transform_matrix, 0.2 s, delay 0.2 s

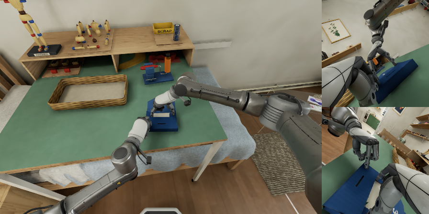R 605 -6 36, 0 -1 -100, -4 100 -1, 66, tips 9 -7 133, 17 104 136, 6 48 80, -11 44 71. L 538 56 39, 64 -20 -74, -71 21 -67, 0, tips 22 -48 87, 19 -51 134, 6 -47 80, -11 -43 72. Base. Head 0 49. Camera 132 0 641, 66 0 -75, 0 -100 0
right matrix: -0.999 -0.036 0.002 0.605 -0.036 0.999 -0.005 -0.006 -0.001 -0.005 -1.000 0.036; gripper: 0.066; thumb: 0.009 -0.007 0.133; index: 0.017 0.104 0.136; middle: 0.006 0.048 0.080; ring: -0.011 0.044 0.071
left matrix: -0.293 -0.710 0.640 0.538 -0.956 0.215 -0.199 0.056 0.004 -0.671 -0.742 0.039; gripper: 0.000; thumb: 0.022 -0.048 0.087; index: 0.019 -0.051 0.134; middle: 0.006 -0.047 0.080; ring: -0.011 -0.043 0.072
base: 0.000 0.000 0.000
head: 0.000 0.852

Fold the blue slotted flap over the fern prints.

right matrix: -0.999 -0.036 -0.001 0.605 -0.036 0.999 0.000 -0.006 0.001 0.000 -1.000 0.035; gripper: 0.065; thumb: 0.010 -0.006 0.133; index: 0.017 0.104 0.137; middle: 0.006 0.047 0.080; ring: -0.011 0.044 0.072
left matrix: -0.292 -0.712 0.639 0.538 -0.957 0.215 -0.197 0.056 0.002 -0.669 -0.743 0.036; thumb: 0.023 -0.048 0.087; index: 0.018 -0.048 0.134
